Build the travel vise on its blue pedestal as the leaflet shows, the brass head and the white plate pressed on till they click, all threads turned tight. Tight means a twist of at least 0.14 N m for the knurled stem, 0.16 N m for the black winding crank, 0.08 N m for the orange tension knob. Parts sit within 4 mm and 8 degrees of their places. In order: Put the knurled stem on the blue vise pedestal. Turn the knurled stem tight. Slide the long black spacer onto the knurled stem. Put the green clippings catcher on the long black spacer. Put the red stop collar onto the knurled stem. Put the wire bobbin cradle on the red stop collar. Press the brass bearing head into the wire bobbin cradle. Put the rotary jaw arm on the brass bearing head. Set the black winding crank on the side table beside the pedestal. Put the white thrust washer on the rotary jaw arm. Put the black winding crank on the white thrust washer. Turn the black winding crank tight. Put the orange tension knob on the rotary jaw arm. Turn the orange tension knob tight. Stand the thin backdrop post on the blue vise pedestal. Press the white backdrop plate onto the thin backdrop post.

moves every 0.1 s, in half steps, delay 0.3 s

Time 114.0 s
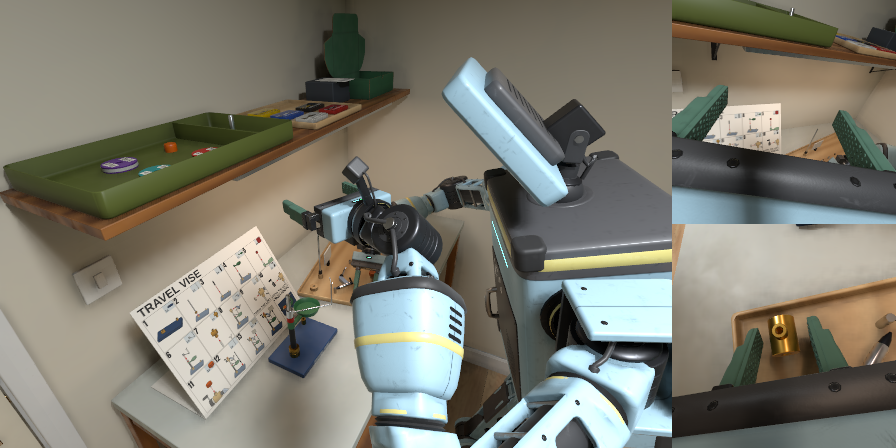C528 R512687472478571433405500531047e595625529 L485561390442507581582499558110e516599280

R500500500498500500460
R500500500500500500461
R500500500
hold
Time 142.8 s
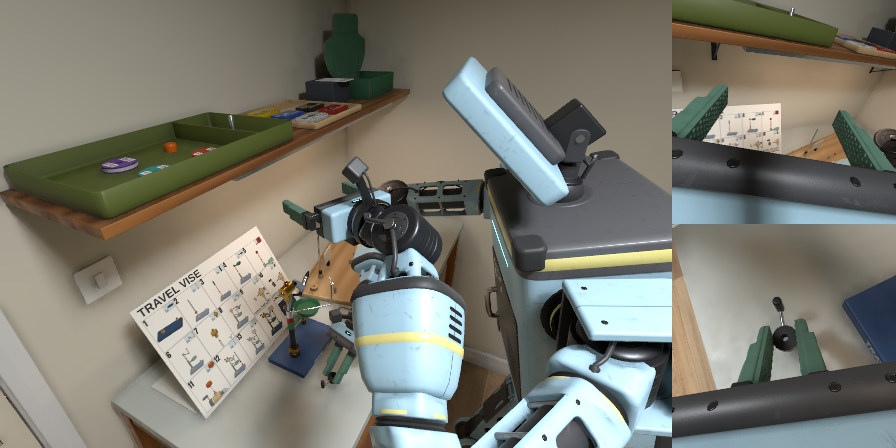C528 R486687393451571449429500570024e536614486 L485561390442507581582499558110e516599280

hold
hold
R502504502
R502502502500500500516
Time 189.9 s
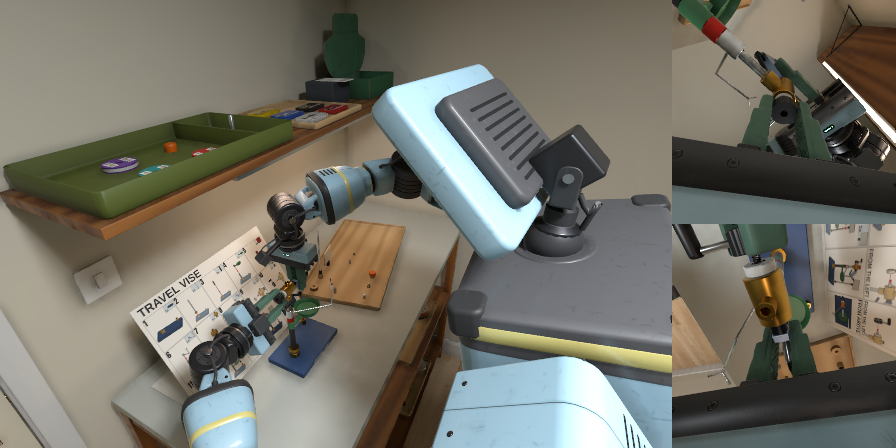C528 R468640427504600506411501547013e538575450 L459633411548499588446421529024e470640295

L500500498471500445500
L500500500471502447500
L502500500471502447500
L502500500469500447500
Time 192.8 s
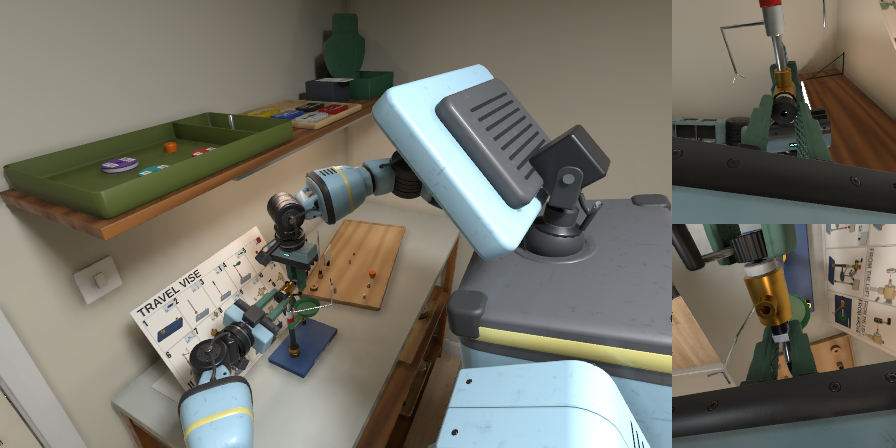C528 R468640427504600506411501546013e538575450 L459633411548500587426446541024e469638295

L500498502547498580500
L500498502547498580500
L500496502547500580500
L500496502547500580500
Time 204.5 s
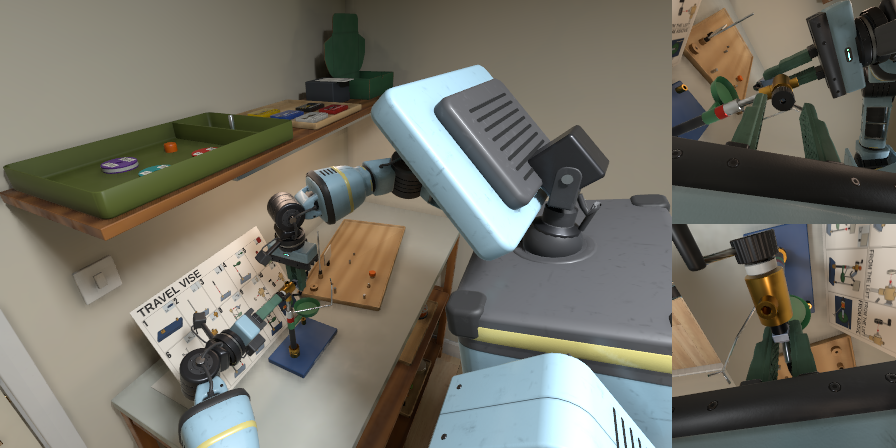C528 R468640427504600506411501546013e538575450 L456633406548499587537410479036e474645295

L500500500447500404500
L502500500449502406500
L500498500449500406500
L500500500447500404500
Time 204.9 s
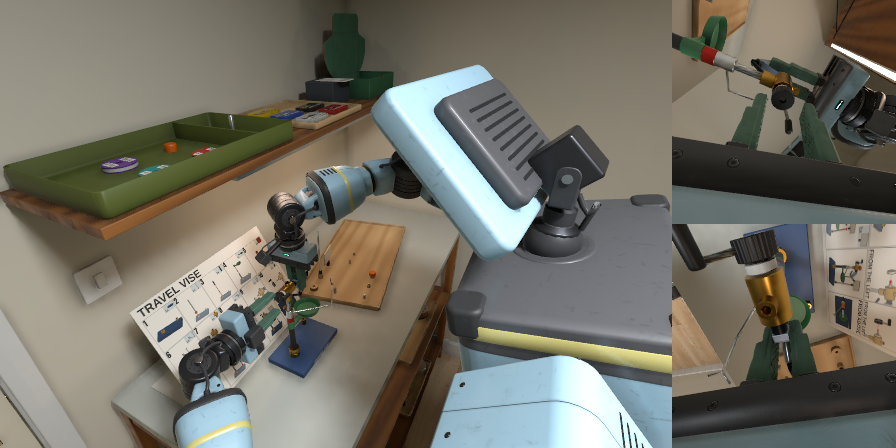C528 R468640427504600506411501546013e538575450 L456633406548499588467407517036e471641292

L500500498447502404500
L500500498447502404500
L500500500447500405500
L502500500449500406500
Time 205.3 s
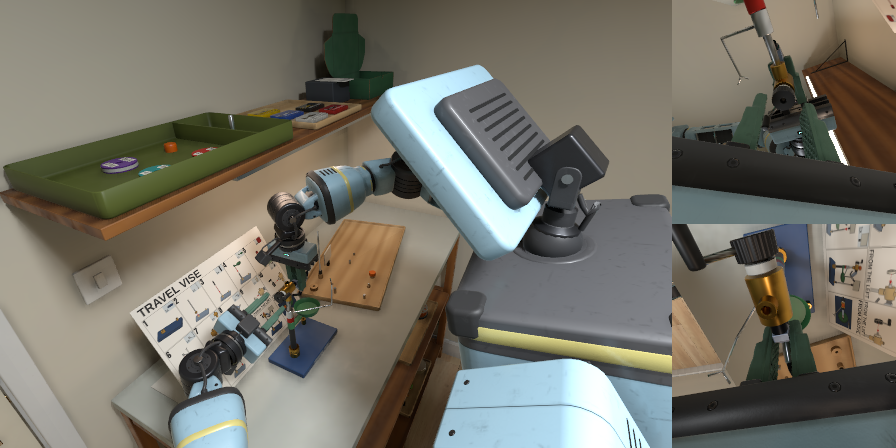C528 R468640427504600506411501546013e538575450 L456633406548499588417465544036e468635290

L505500507454500415500
L510500516465502434500
L513498524476502456500
L513500524484500473500
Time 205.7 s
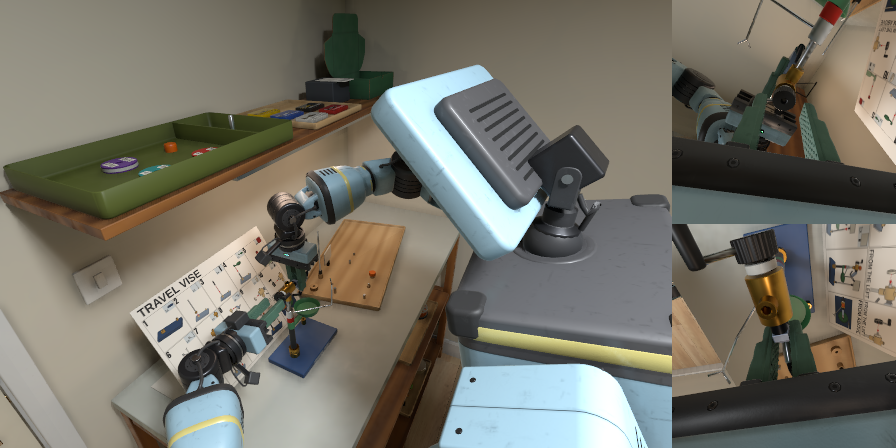C528 R468640427504600506411501546013e538575450 L456633406547499588422545543036e465629289

L512498518492500487500
L510500514
L508498513500500498500
L508498511500500500500
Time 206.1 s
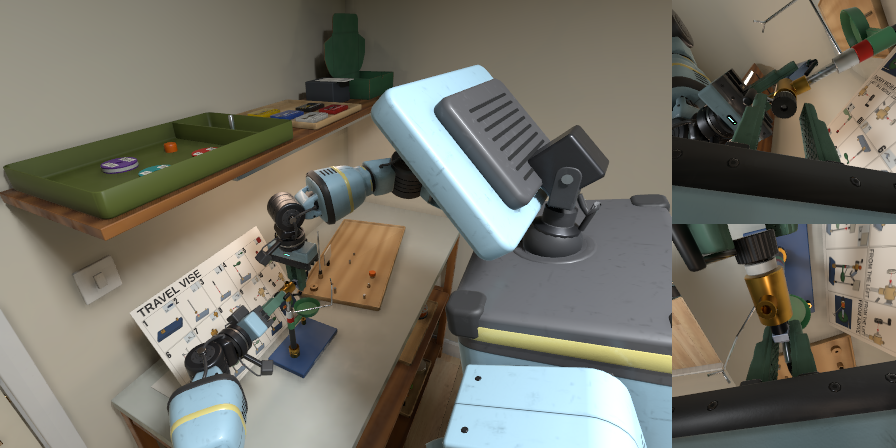C528 R468640428504600506411501546013e538575451 L458633410547499588440573533036e464627291

hold
hold
L508500511500500502464
hold
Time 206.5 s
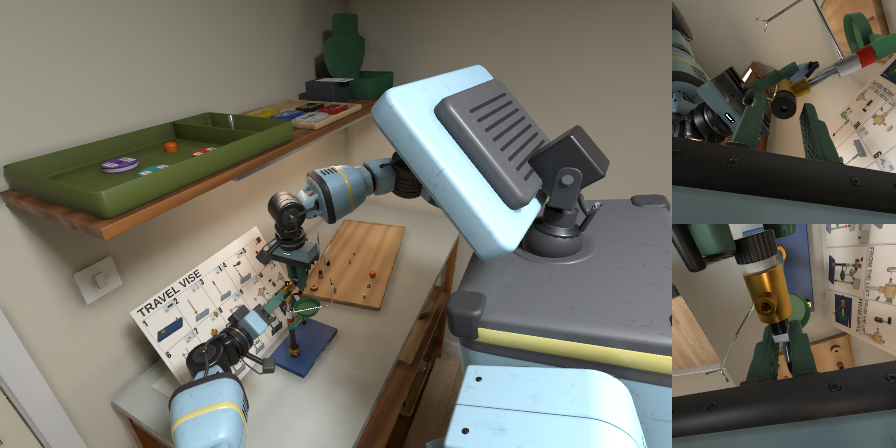C528 R468640428504600506411501546013e538575451 L458633410548499588442574533036e464627292

L506502511500498502500
hold
L508498511506500511500
L508498511514500526500
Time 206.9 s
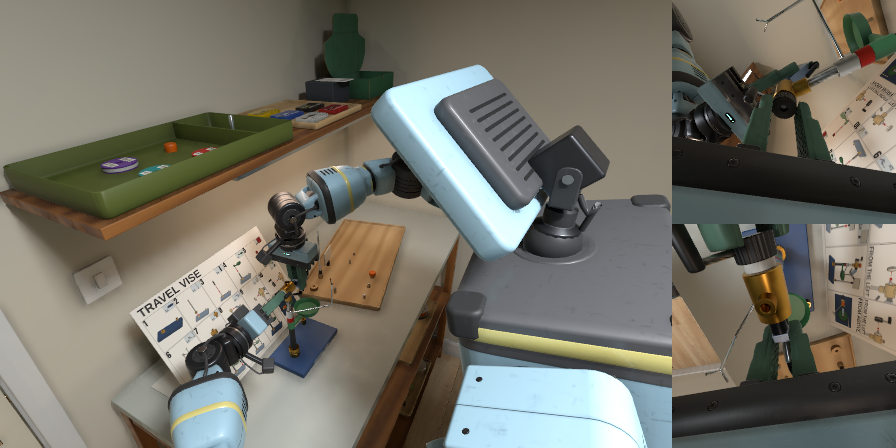C528 R468640428504600506411501547013e538575451 L458633410548499588442574533024e464627292

L508498511526498546500
L510498512537498566500
L508500511543500579500
L508500513545500583500
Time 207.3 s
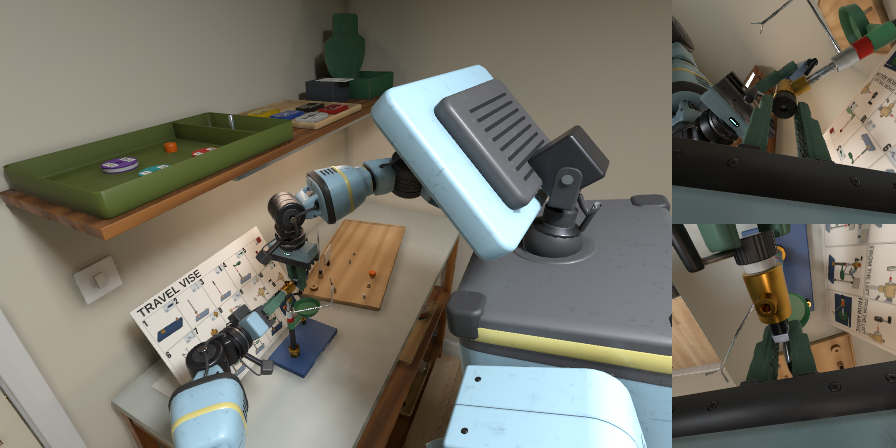C528 R468640428504600506411501546013e538575451 L458633410548499588429559539024e464629292

L508500513547498583500
L508498513547498582500
L508498513547498582500
L508498513547496582500
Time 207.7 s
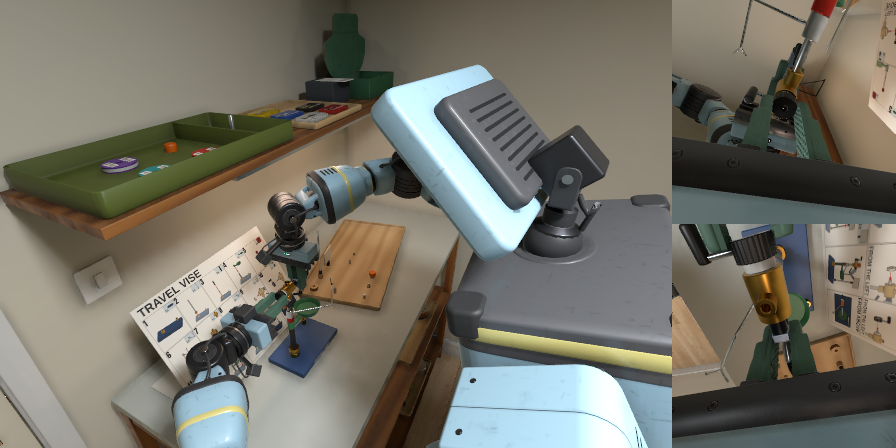C528 R468640428504600506411501546013e538575451 L458633410549499587413495549024e467634293

L508498513547496582500
L508498513549498582500
L508498513549498582500
L508498513549498582500
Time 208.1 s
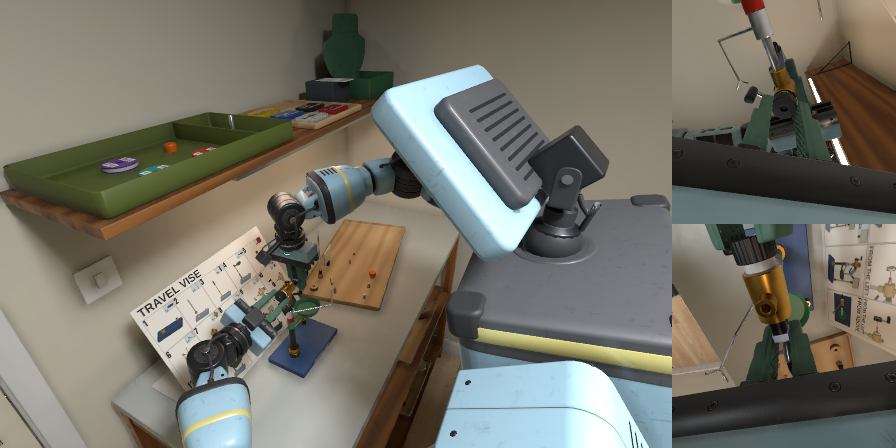C528 R468640428505600507411501546013e538575450 L458633410549501587436432536024e469638295

L508496513549498580500
L508496513549500580500
L508496513549500580500
L510496514549500582500
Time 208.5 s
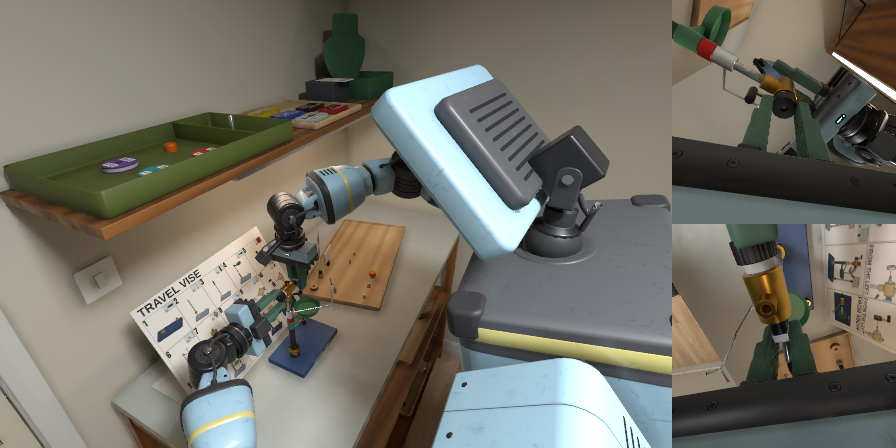C528 R468640428505600507412501547013e538575450 L458634410548501588489401507024e472642296

L510496514549502582500
L510496514549502580500
L510496514549502580500
L510496514547502582500
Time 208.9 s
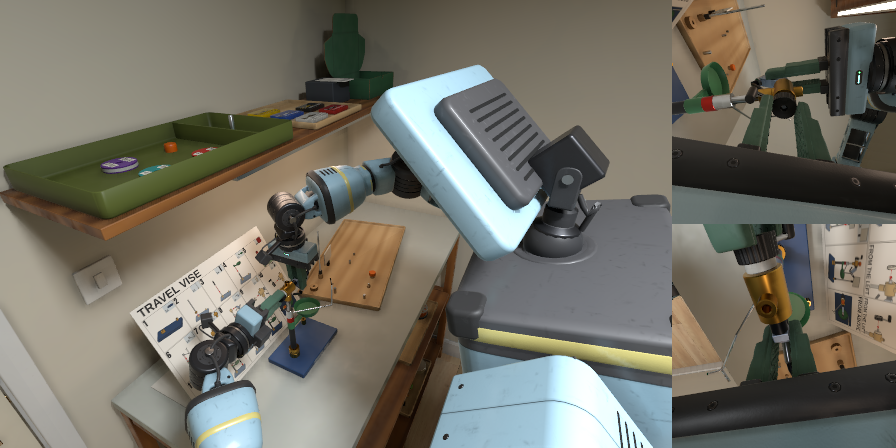C528 R468640428505600507412501547013e538575450 L458634410548502588548415476024e474646298

L510496514547502582500
L510496514547502582500
L510496514547502582500
L510498514547500582500
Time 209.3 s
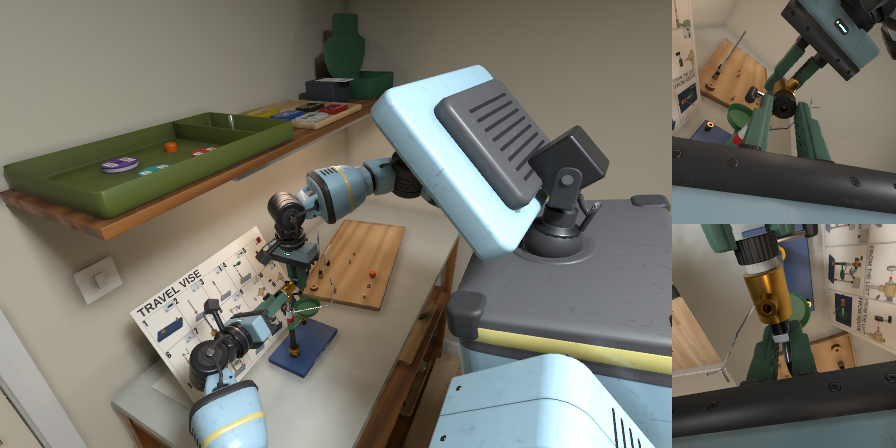C528 R468640428504600506412501547013e538575451 L458633410547501588584469455024e477649301

L510498514547500583500
L510498514547500583500
L508496513545500581500
L508496513545500581500
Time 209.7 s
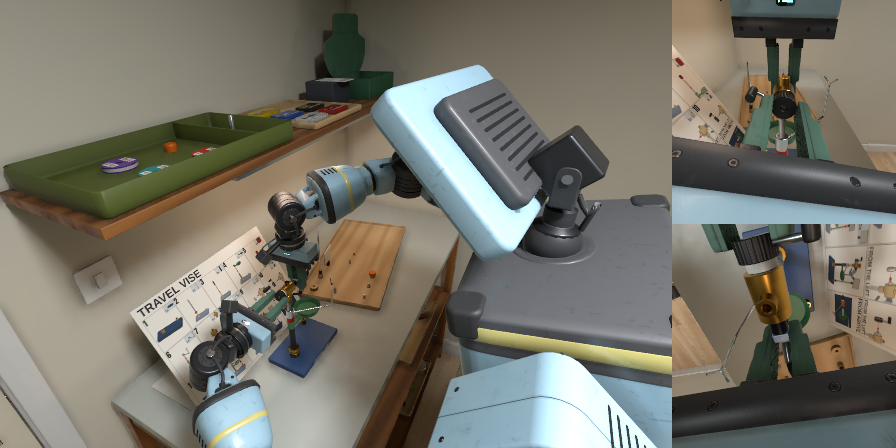C528 R468640428504600506411501546013e538575451 L458633410548500588582537456024e480652304

L508496513547500583500
L508498513549498584500
L508498513542498573500
L508498513532500557500
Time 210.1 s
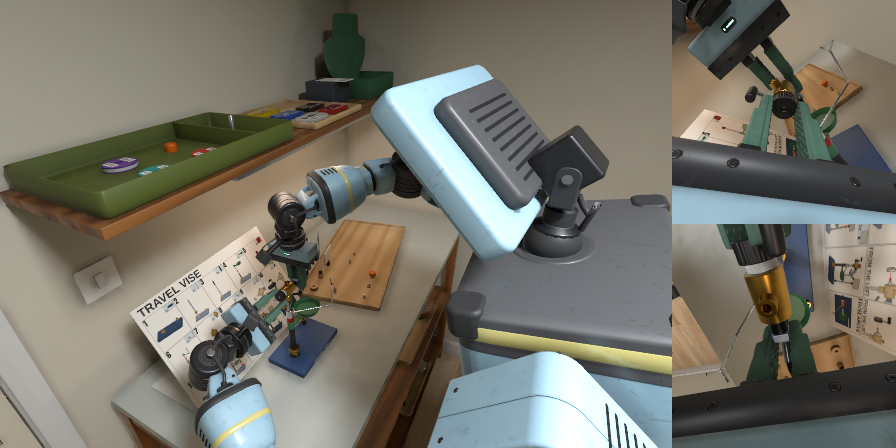C528 R468640428504600506411501546013e538575451 L458633410548501588542588477024e481653306

L508496513521500535500
L508496513512500516500
hold
hold
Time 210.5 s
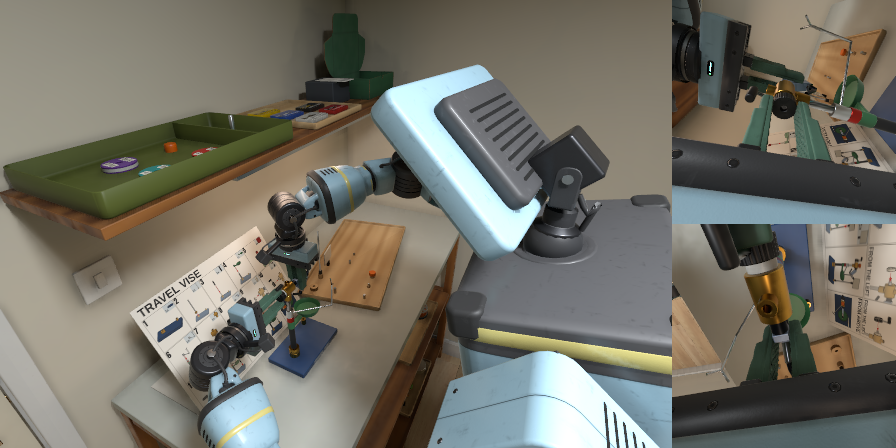C528 R468640428504600506411501547013e538575451 L458633410548500588502600499024e483655307

L507496509
L504496503
L500498498
L499498496
L499498496
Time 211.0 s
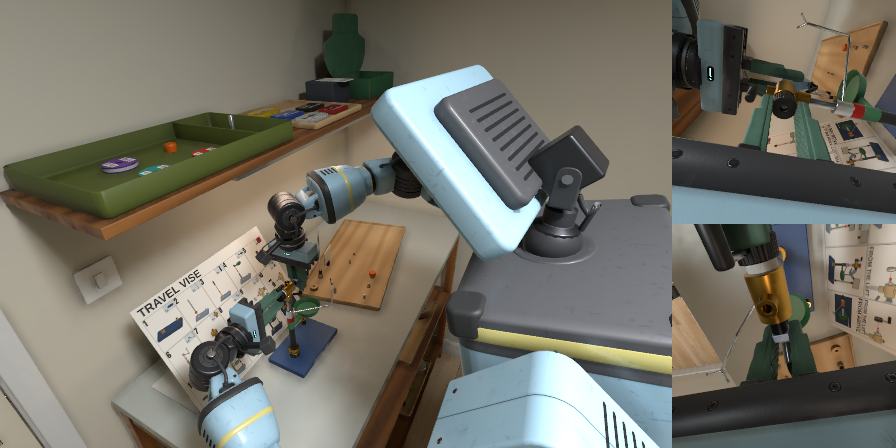C528 R468640428504600506411501547013e538575451 L458633410548500588500600500024e483655307

L498498498502500502512
hold
hold
hold
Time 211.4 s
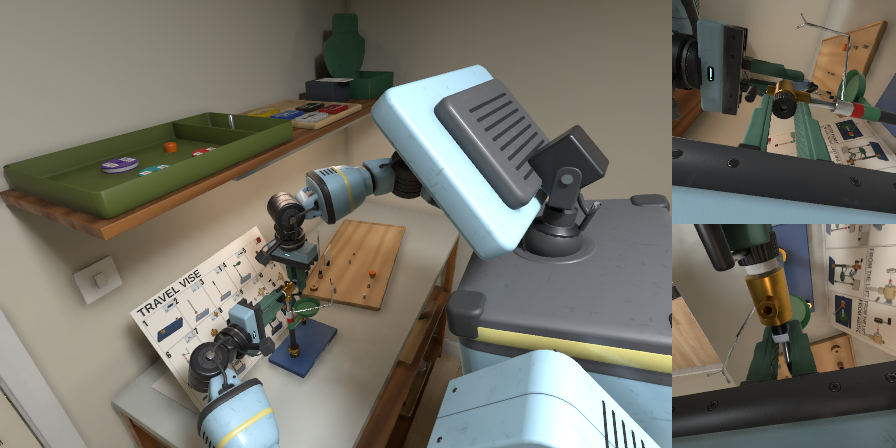C528 R468640427504600506411501546013e538575450 L458633410548500588500600500028e483655307

L500498498
L495498489
L491500478500500498500
L486498472499500496500
L486498474495500491500
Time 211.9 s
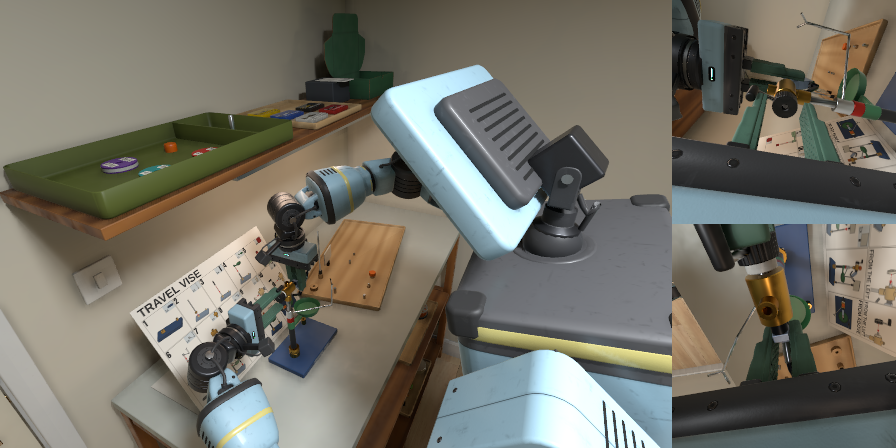C528 R468640427504600505411501546013e538575450 L458633410548500588499600501035e483655307

L492500485489500478500
L499502494481500463500
L500502498466500439500
L500500498455500419500e495494493
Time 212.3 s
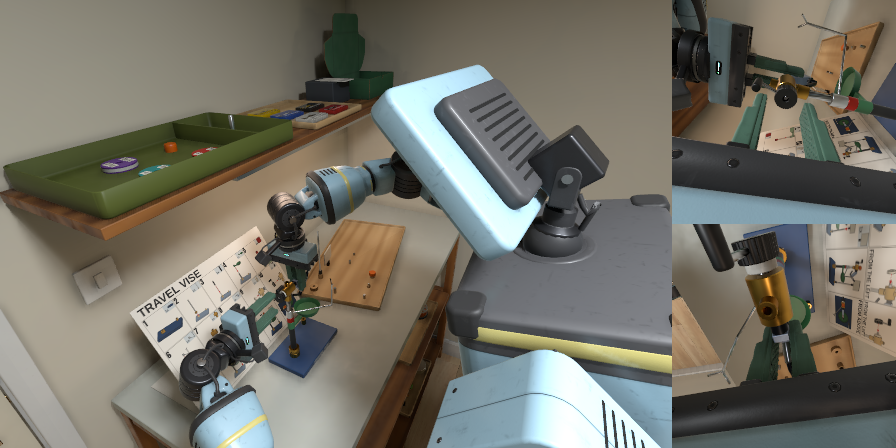C528 R468640427504600506411501546013e538575450 L455633404548499588505600498036e482654303

L500498500452500412500
L502500500451500408500
L500500500451500408500
L500500500451500408500
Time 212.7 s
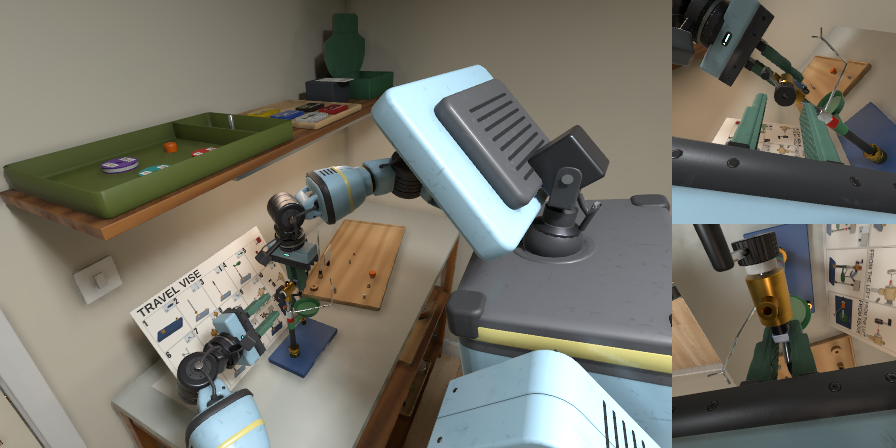C528 R468640427504600506411501546013e538575450 L455633404547500588552581472036e481653301

L500500500451500408500
L500500498451500408500
L502498498451502408500
L500498498451502408500
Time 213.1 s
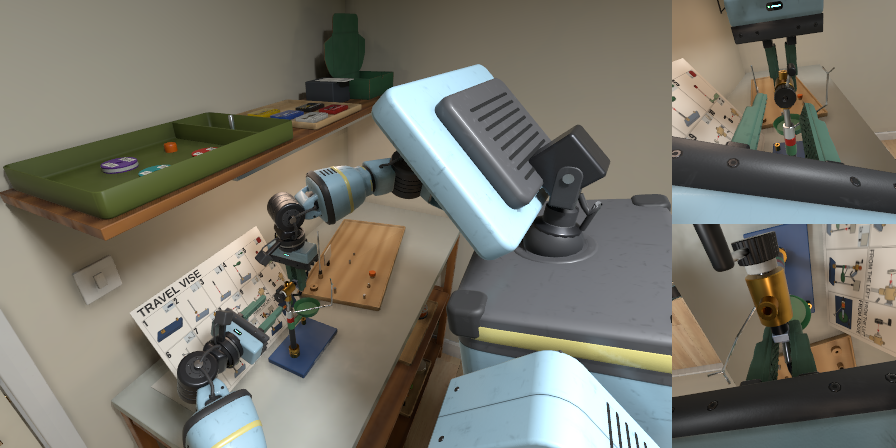C528 R468640427504600506411501546013e538575450 L455633404548500588587515453036e478650298

L500500500449500408500
L500500500450500410500
L502500500451500408500
L500500498449500408500
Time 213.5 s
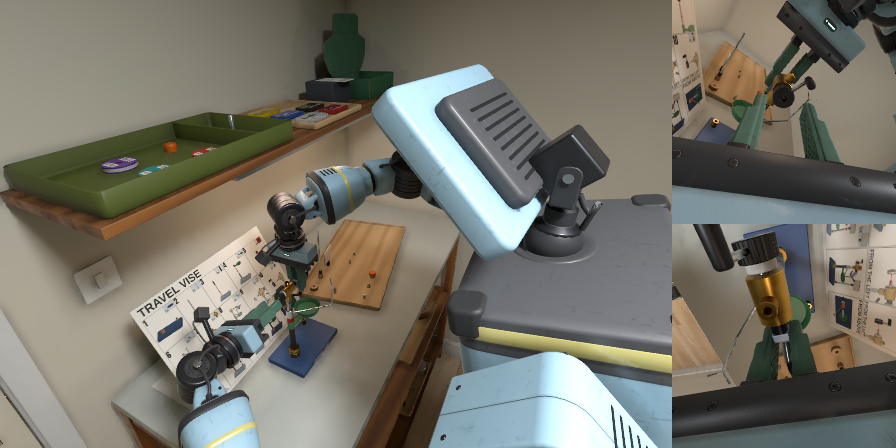C528 R468640427504600506411501546013e538575450 L455633404548500588570439461036e475647295

L500498498450500410500
L500500500451500408500
L502500500451502408500
L500500498451502408500
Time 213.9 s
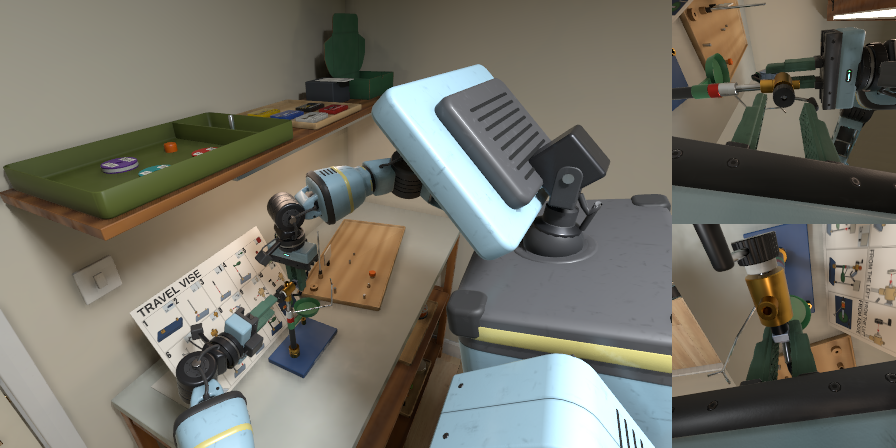C528 R468640427504600506411501546013e538575450 L455633404548500588511401494036e472643292

L500500498451500408500
L502500500450500412500
L502498500460500428500
L500500500471500447500
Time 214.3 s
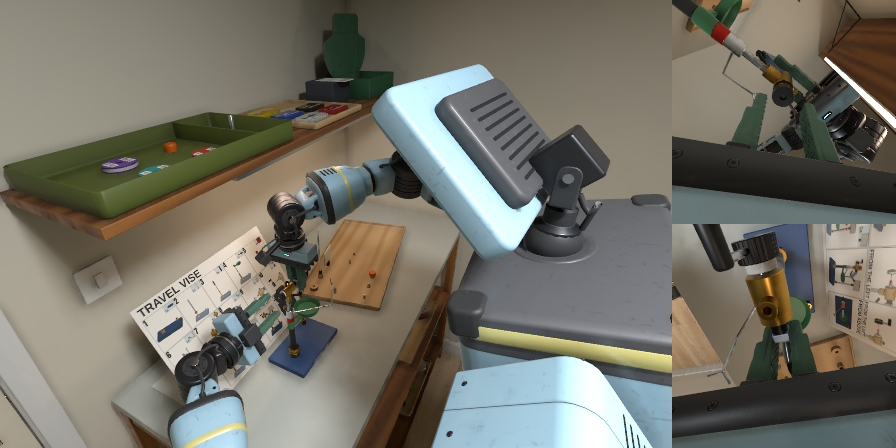C528 R468640427504600506411501546013e538575450 L455633404548499588445422529036e470638290

L500500498484502471500
hold
L500500500
hold
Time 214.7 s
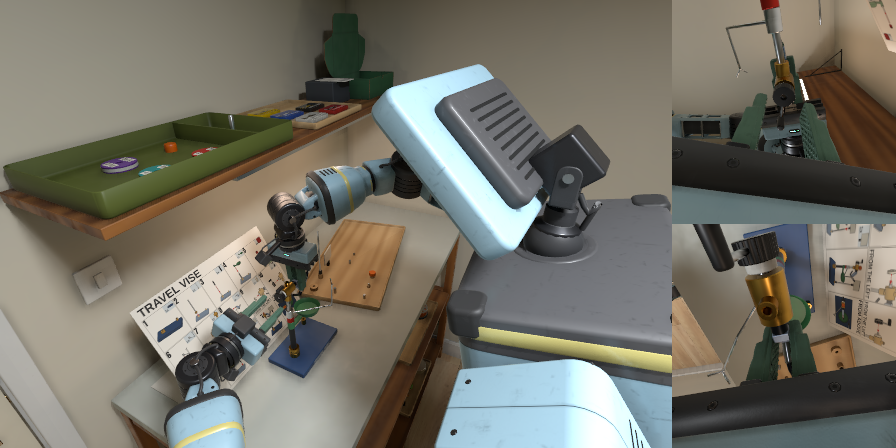C528 R468640427504600506411501546013e538575450 L455633404548499588417467545036e468635289

L502500502
L508498511
L513498522
L516498527
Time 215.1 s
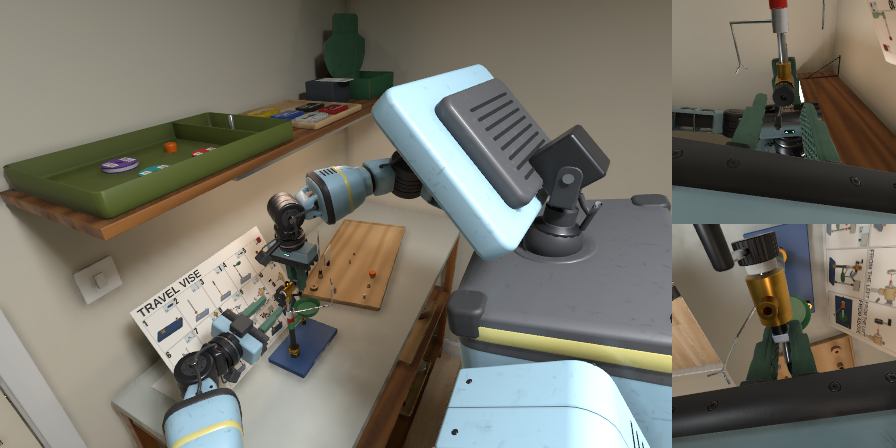C528 R468640427504600506411501546013e538575450 L455633404548499588417468546036e468635289

L514500526
L513500520
L508500513
L505500507
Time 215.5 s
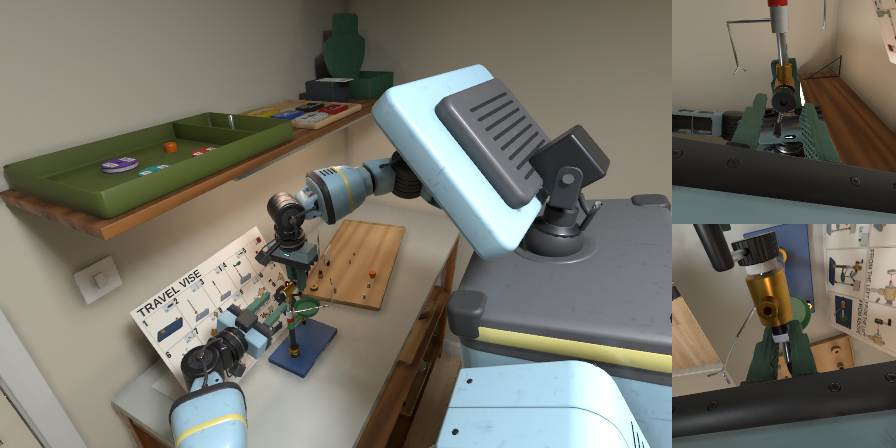C528 R468640427504600506411501546013e538575450 L458633409548499588417468546036e468635293

L502500502500498500464
hold
hold
hold
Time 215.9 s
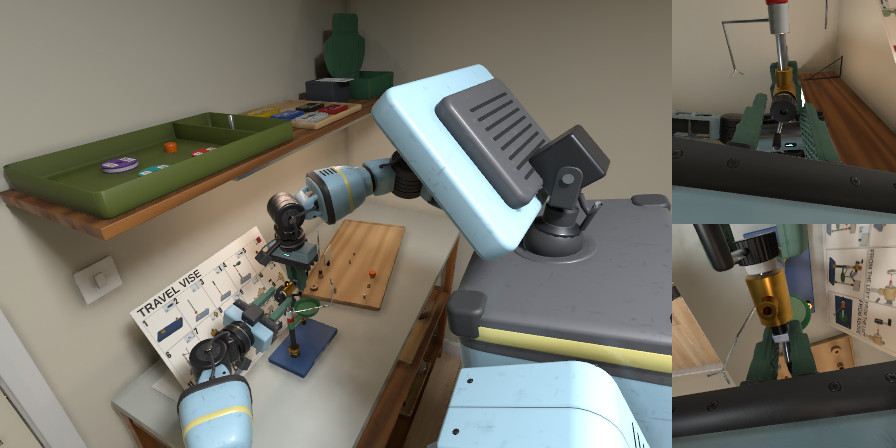C528 R468640427504600506411501546013e538575450 L459633412548499588417468545035e468635294

L500500498502500502500
L500500498508500515500
L500500498518500533500
L500500500530500555500
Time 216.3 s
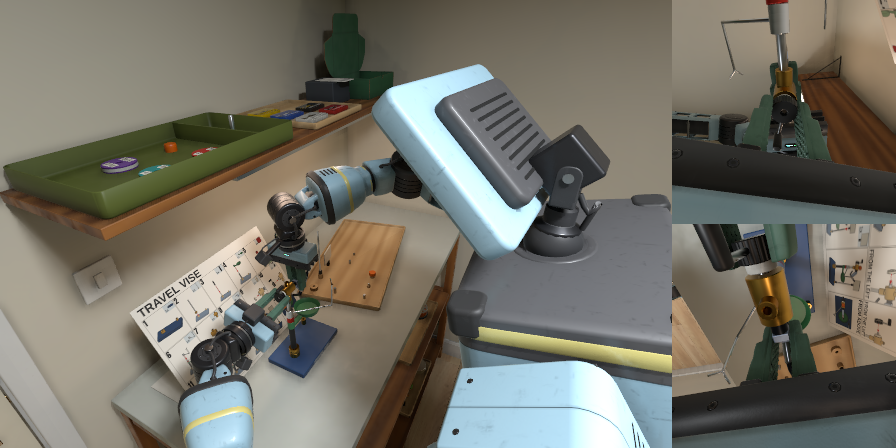C528 R468640427504600506411501546013e538575450 L459633412548499588417467545024e468636294

L498500500538500570500
L498500500542498577500
L498498500543498577500
L498498500544498575500
